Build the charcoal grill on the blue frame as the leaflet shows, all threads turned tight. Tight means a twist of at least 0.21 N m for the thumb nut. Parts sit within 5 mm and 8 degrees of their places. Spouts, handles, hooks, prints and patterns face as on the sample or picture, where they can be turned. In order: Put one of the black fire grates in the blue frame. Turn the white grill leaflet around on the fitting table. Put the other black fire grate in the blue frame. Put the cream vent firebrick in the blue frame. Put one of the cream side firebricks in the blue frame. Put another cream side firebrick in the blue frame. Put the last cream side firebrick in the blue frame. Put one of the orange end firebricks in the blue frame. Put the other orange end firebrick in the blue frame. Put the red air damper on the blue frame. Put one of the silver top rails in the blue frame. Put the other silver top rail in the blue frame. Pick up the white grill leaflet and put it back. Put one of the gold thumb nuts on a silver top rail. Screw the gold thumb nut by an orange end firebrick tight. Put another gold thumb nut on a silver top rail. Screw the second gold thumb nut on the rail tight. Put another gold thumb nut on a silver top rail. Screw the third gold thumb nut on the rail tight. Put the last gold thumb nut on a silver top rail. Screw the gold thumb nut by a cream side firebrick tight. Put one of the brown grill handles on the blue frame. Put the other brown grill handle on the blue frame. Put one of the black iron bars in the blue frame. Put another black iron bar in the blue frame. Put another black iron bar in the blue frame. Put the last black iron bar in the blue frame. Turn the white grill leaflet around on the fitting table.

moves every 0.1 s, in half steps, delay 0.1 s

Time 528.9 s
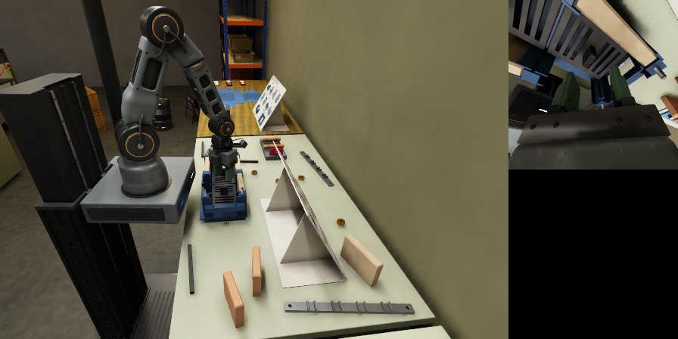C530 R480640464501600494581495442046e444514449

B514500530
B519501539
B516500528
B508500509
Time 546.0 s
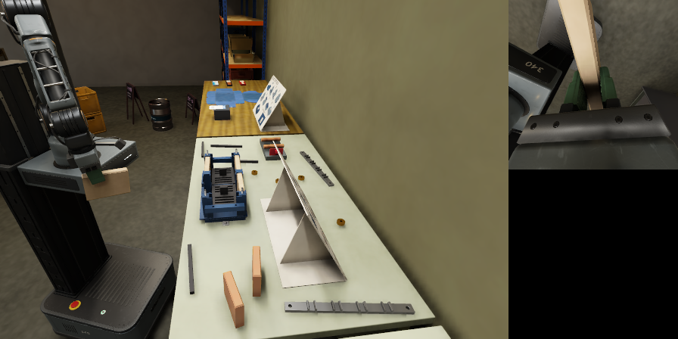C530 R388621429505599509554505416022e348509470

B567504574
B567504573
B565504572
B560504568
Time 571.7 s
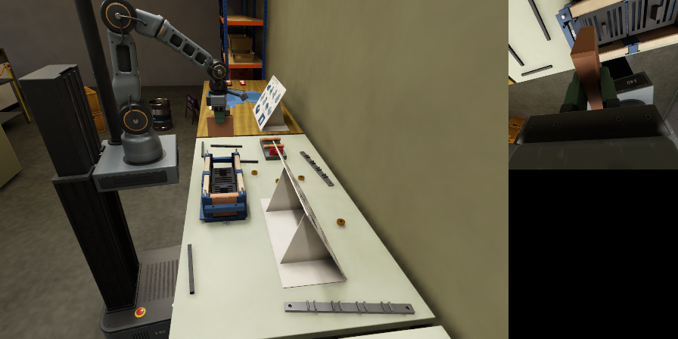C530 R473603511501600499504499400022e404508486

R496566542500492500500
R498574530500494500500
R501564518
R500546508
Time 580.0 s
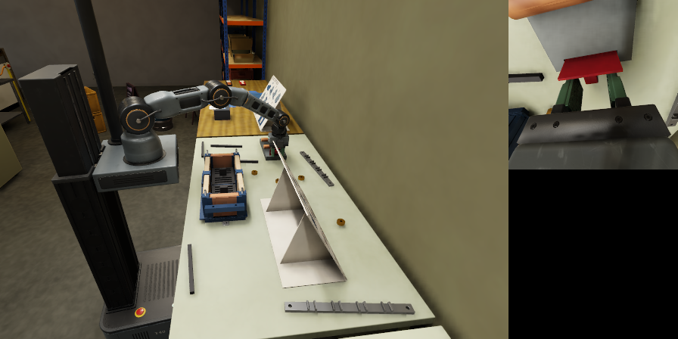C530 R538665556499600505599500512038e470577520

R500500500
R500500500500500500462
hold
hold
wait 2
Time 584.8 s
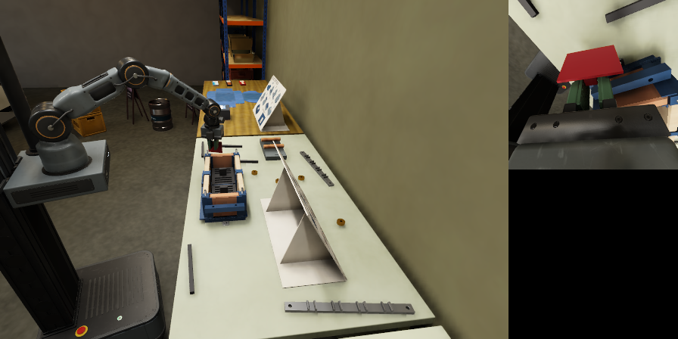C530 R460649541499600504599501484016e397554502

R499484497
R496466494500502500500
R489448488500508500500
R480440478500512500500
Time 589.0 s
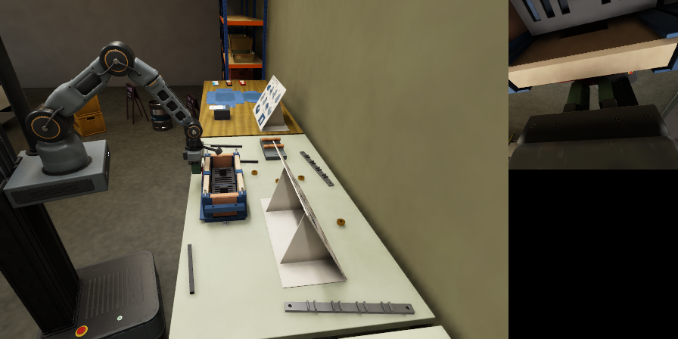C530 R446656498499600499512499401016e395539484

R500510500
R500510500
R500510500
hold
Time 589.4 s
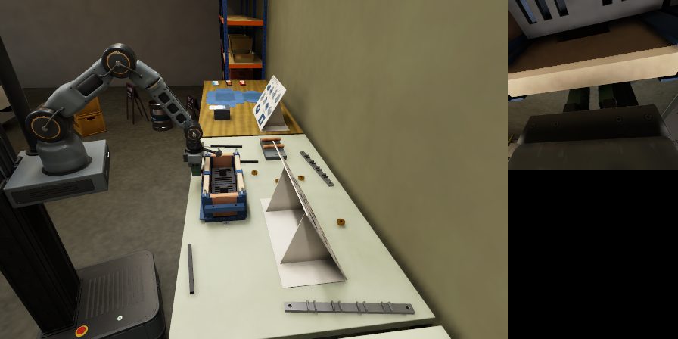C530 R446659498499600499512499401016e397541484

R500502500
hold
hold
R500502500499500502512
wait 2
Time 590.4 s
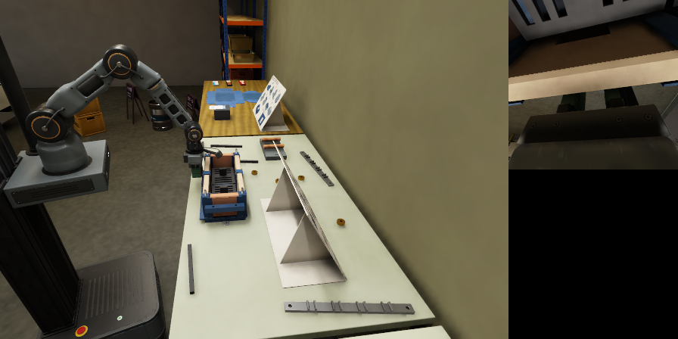C530 R446660498498600499512499401028e397541485

hold
R500484500
R501466498500500500472
R503440497
R505422493
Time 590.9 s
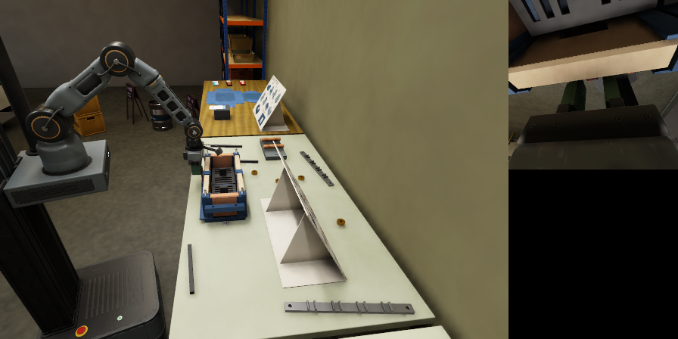C530 R446655498498600499512499401028e396539484

R514418486501502498500
R522426474499502496500
R535442461500504494500
R543460450500504494500
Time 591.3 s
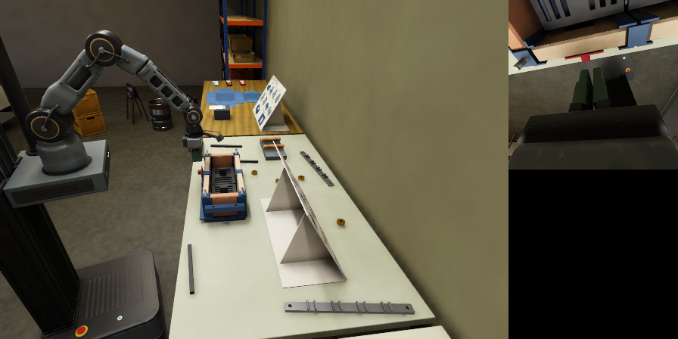C530 R450638494501600499511499401001e389531480

R554480436498506493500
R564496427498508489500
R571510419498508489500
R572518415500508487500
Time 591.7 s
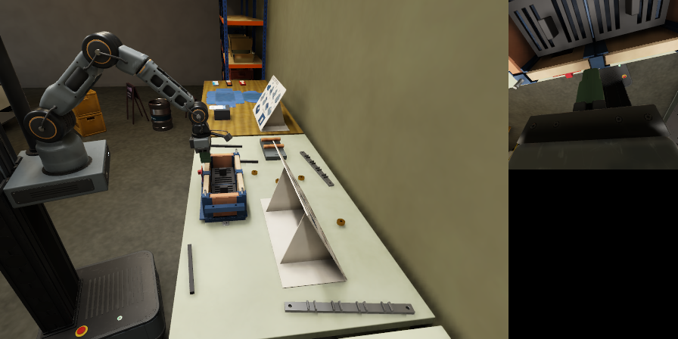C530 R462635480507600498505497400000e391531474

R569520420500508487500
R561518430500506489500
R548514449499504491500
R532510465500504494500
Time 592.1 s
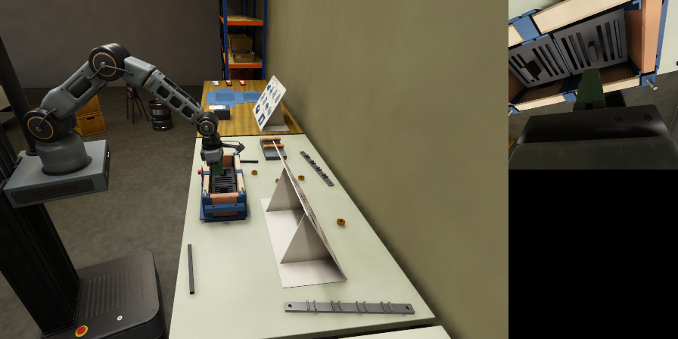C530 R476639464514599497500497400000e398539467

R515504482
hold
hold
hold
B504500503
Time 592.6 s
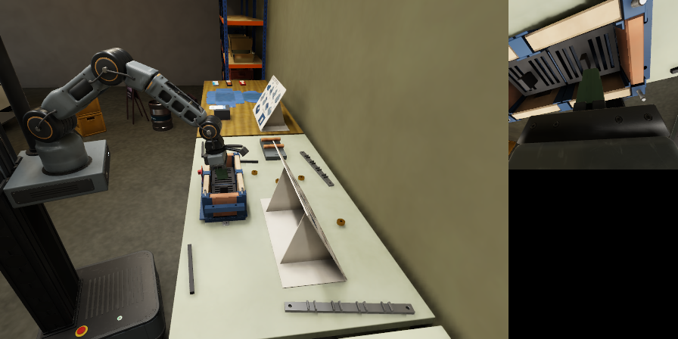C530 R479640461516599497499497400000e400542464

B515500514
B530501530
R504502506 B544502544
R504502506 B553502551
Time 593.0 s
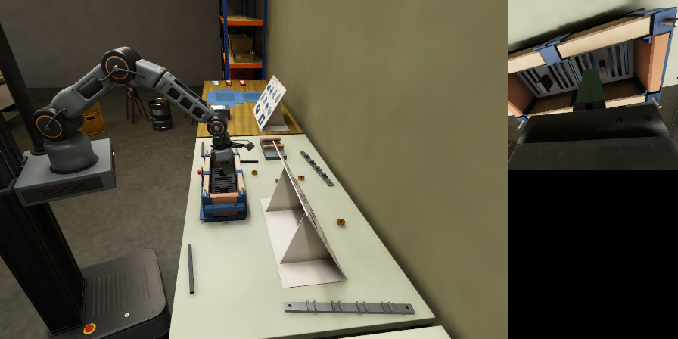C530 R486639473517599499505498400000e405542470

B556503553
B554502551
B545502543
B533501530
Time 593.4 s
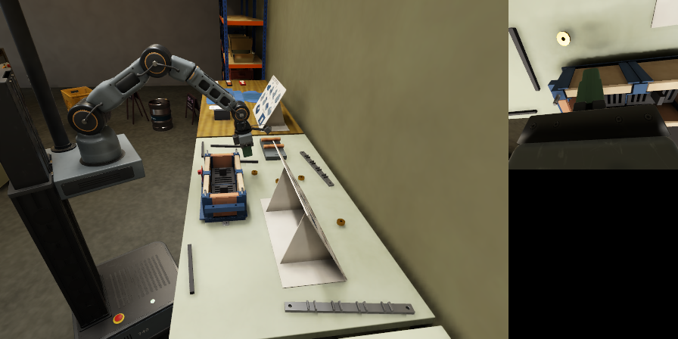C530 R503640510517599501520497402000e423542494

B516500516
R496498495
hold
R499498497
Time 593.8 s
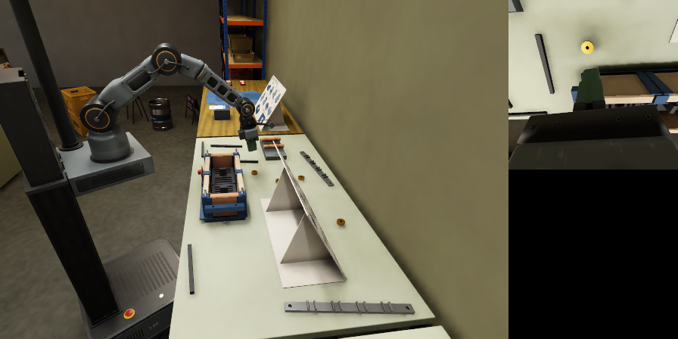C530 R506640519517599501524497403000e429542503

hold
hold
hold
hold
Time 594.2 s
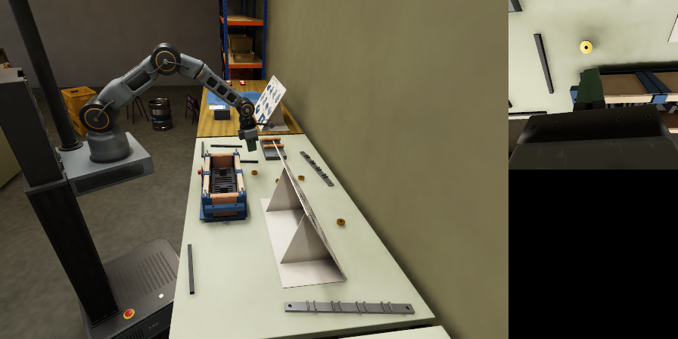C530 R506640519517599501524497403000e429542502

hold
B504500501
B513500503
B526500507
B538500510
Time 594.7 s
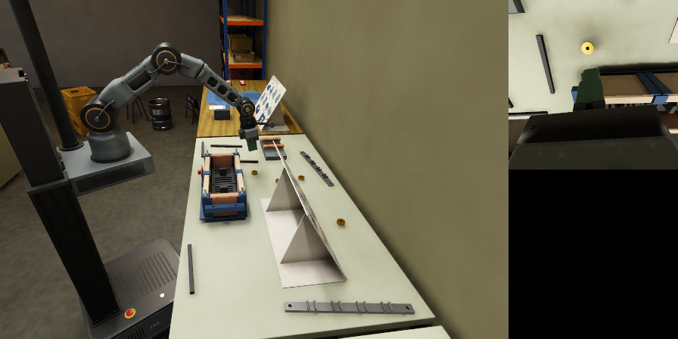C530 R507639520517599502524498403000e431542504

B548501513
B555501516
B561501517
B565501516
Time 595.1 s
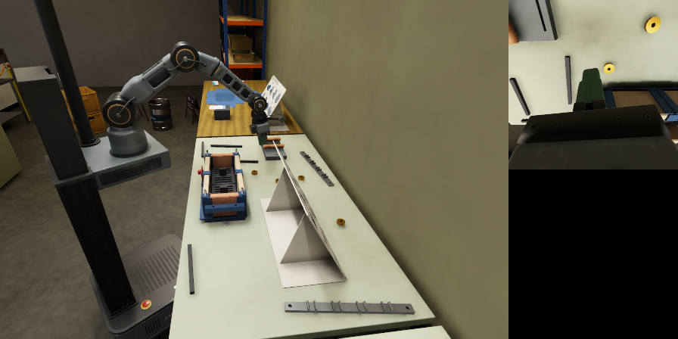C530 R521639538517599502528498404000e445542519

B566501517
B564501517
B561501516
B554501514
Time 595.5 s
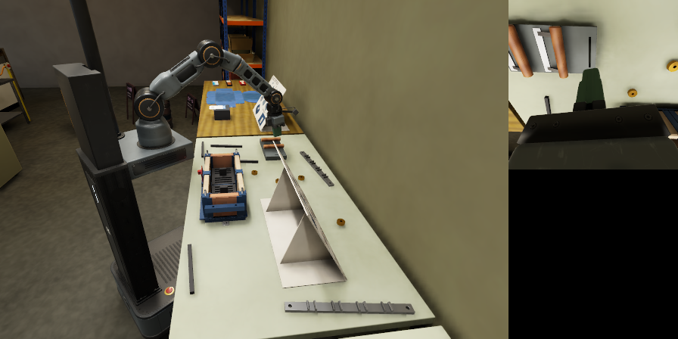C530 R540640564516599503533497406000e464542540

B545501512
B535500508
B524500505
B511500503
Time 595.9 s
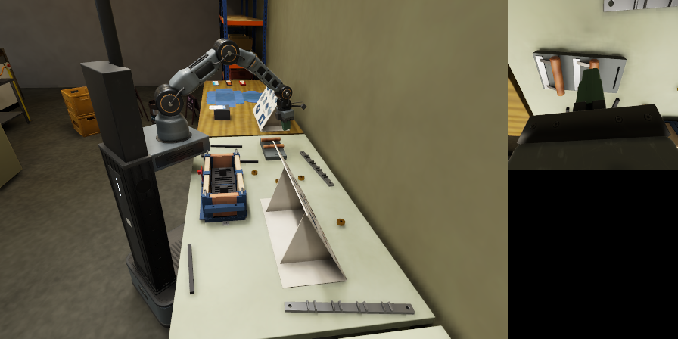C530 R552640583516599503536497407000e478542557

hold
hold
hold
hold
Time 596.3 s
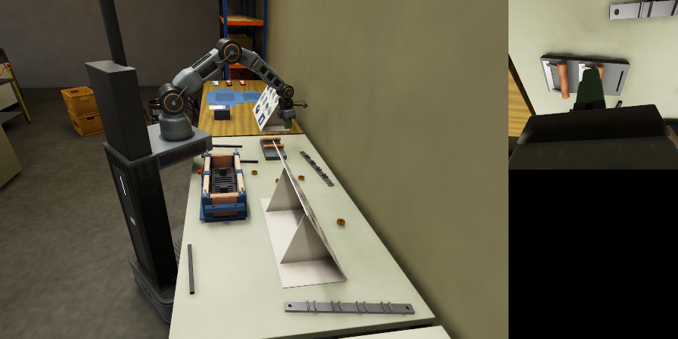C530 R554639585516599504537497407000e479542559

hold
hold
E488500
E462500
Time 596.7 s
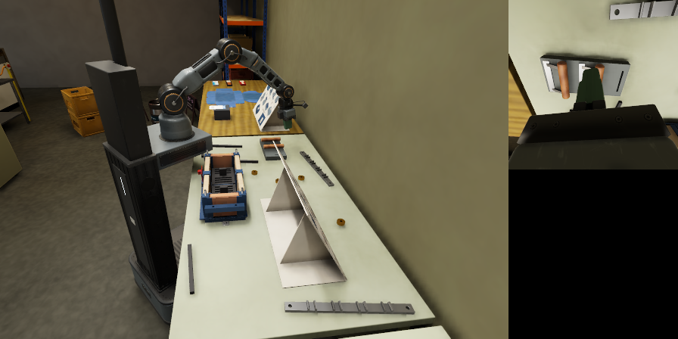C530 R554640585516599504537497407000e479542559

E428500
E396500
E372500
E361500
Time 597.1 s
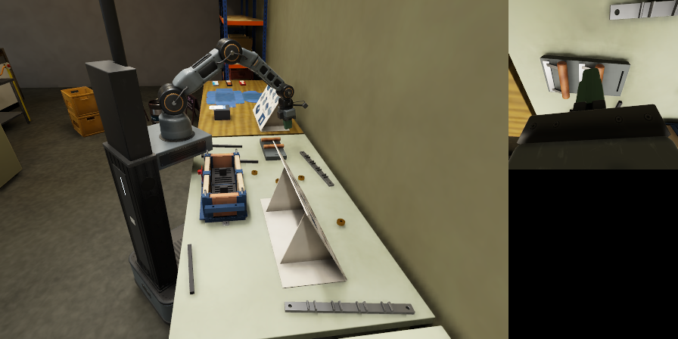C530 R554640585516599504537497407000e479542559

E364500
E381500
E411500
E447500
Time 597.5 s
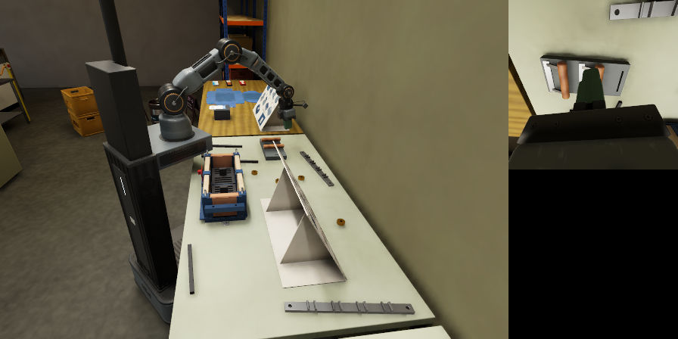C530 R554640585516599504537497407000e479542559

hold
hold
hold
hold
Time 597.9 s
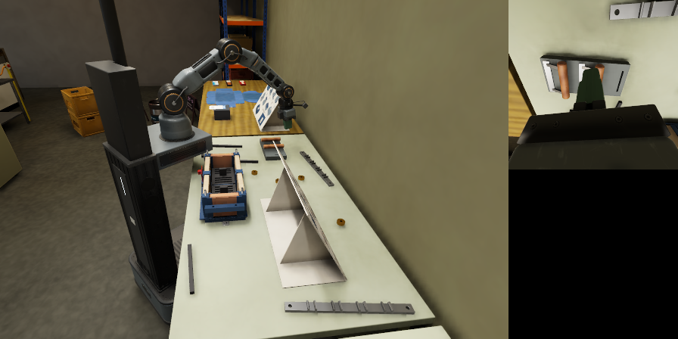C530 R554640585516599504537497407000e479542559

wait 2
R507490494
R514482484501502498500
R528488467501504496500
R540502449503504495500
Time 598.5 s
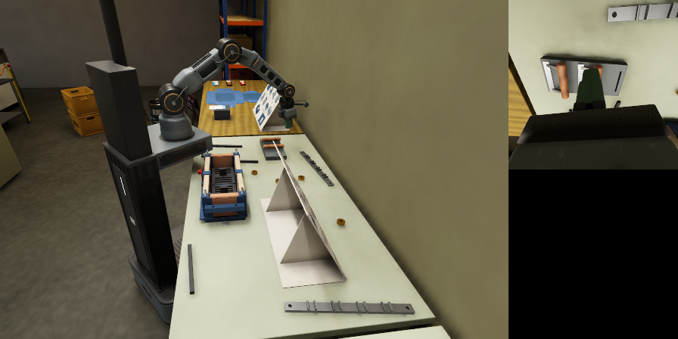C530 R555638584517598504536497407000e479541558

R555518435502504493500
R566528424504506491500
R569538419504508491500
R569542419504508491500
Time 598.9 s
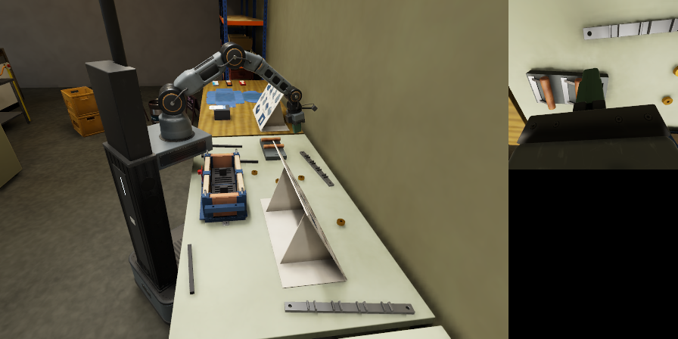C530 R566641571522597505533498406000e485546552

R567546419504506491500
R565548422504506491500
R561548427504506491500
R555546437504506493500
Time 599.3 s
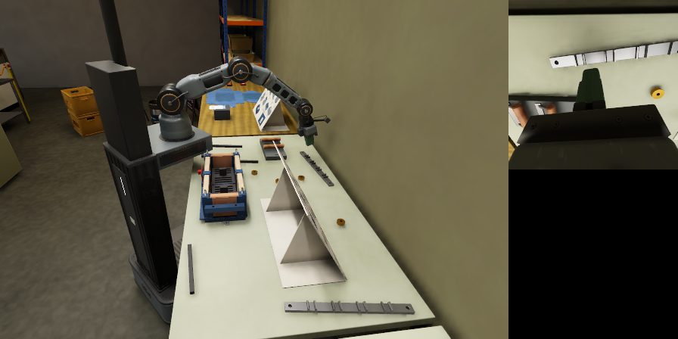C530 R580650553528596507528499404000e493559543

R541540453502504493500
R527532470501502496500
R516524483
R508520492501502498500
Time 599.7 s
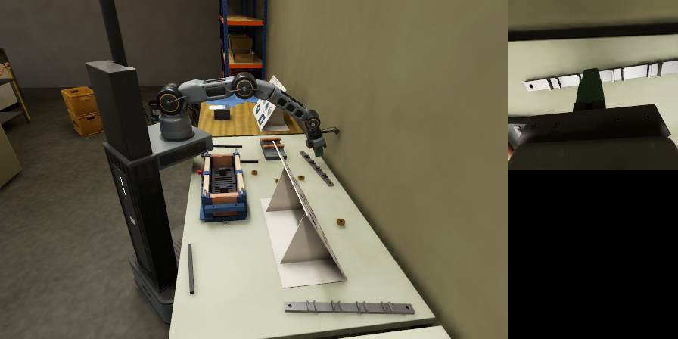C530 R589659543532594508525499403000e497573538

R503512495
hold
hold
hold
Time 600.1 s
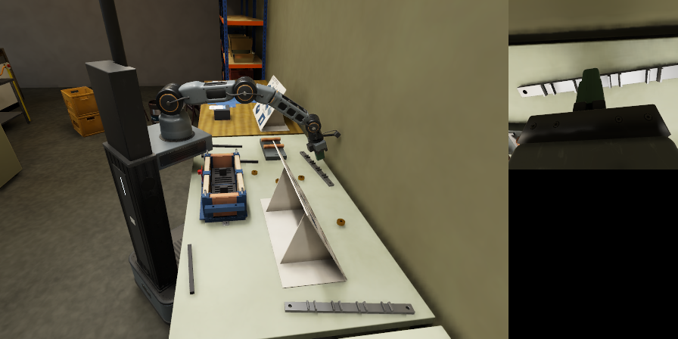C530 R590662541533594508524500403000e497576537

R500512500
R500524500
R500532500
R500532500
R500524500
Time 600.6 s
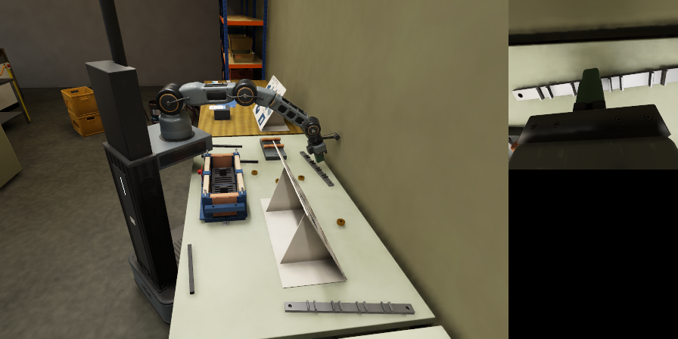C530 R590666541533594508524500403000e498580537

R500516500
R500512500
R500512500498500501500
R500506500
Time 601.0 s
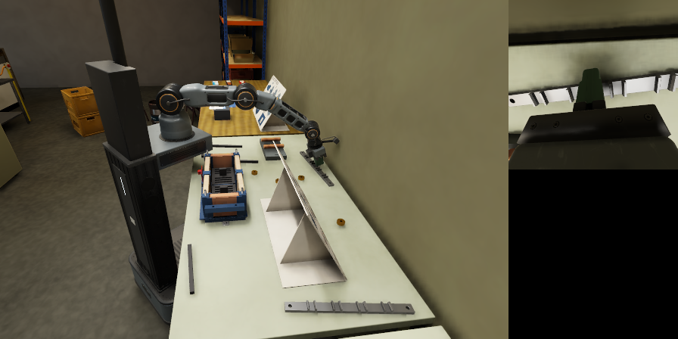C530 R590670541533594508524500403000e498583537

hold
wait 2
R500508500
R493510498
R480510495
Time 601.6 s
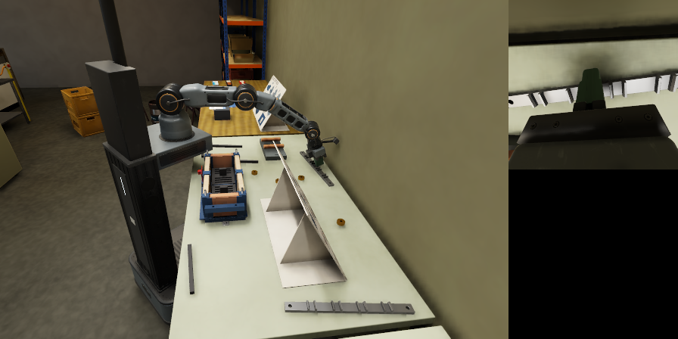C530 R590670541533594507524499403000e498584537

R466512491
R457512489
R457512489
R460512490
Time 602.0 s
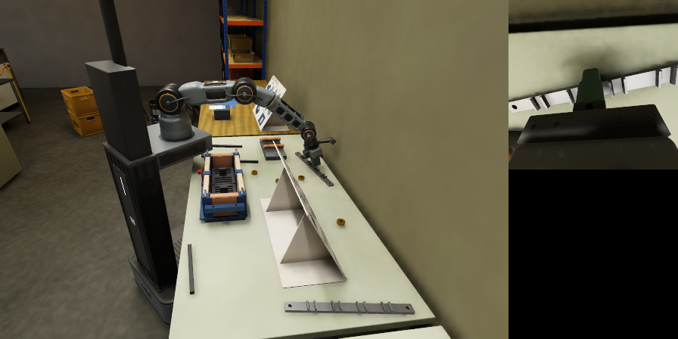C530 R585670540534594507524499403000e497576537

R469512492
R481512497
hold
hold
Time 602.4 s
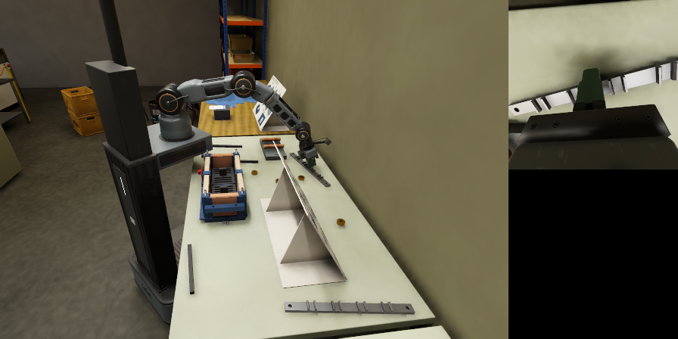C530 R580670539534594507524499403000e496570536

R498492501
R494482500501500504540
R496464499503508503540
R496458499505518505540
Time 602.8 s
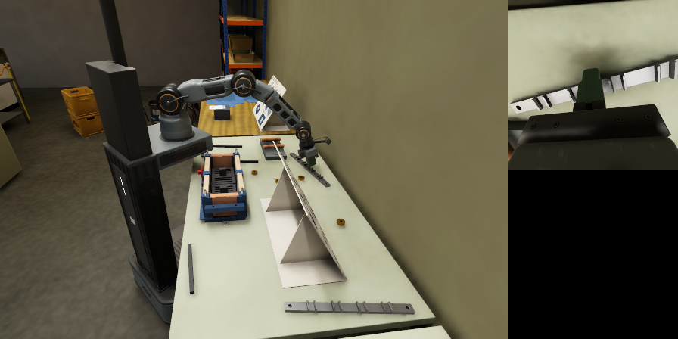C530 R580668538533594508524499403000e496568536

R498464501507526509540
R496480501508532512539
R496488499508536512500
R496492499507536510500
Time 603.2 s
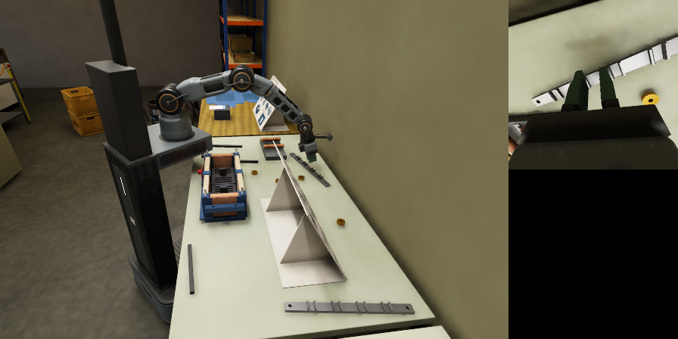C530 R579661538529596506507505400025e495564536

R496496499507534510500
R496498499508534512500
R498500499507536510500
R496500499505536511500
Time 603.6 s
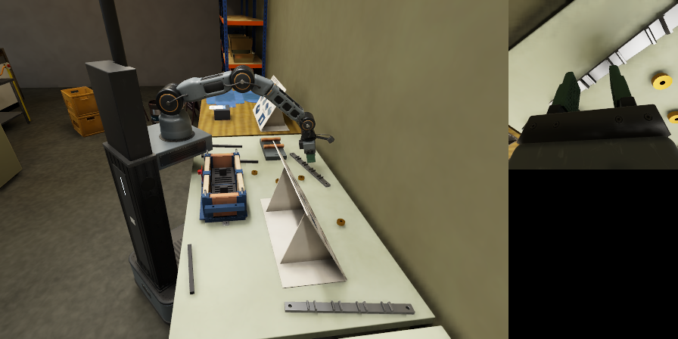C530 R578660538522597505480510403046e495565536

R496502499505536511500
R496502499505536511500
R495502497503536510500
R496502499503536510500
